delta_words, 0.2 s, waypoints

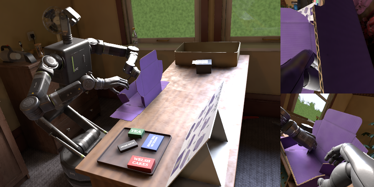R -175 550 1231, 42 83 36, 85 -50 17, 47, tips 15 16 125, 21 78 126, 4 78 125, -12 79 122, -27 80 109. L 12 629 1374, 78 63 1, -8 9 99, 0, tips 12 -41 123, 21 -53 126, 3 -52 124, -12 -52 121, -27 -49 109. Base. Camera 1446, -5 43 90, 99 12 0

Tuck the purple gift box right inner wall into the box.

R right 0 tipaway 0 close 1t500500500i501501500m500500500l500500501 L down 9 away 1 tipleft 1t507466482i498526487m501508496r500503499l499500500 B500500500
